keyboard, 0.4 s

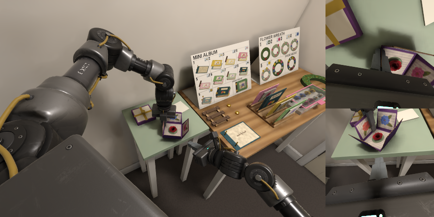R 127 612 369, -53 51 68, 79 1 61, 0. L 5 631 503, 0 100 0, 99 0 -11, 1. Base. Head 38 46. Camera 645, 0 72 70, 100 0 0

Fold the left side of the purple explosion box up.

R> f1 w1 L> w1 e1 x1
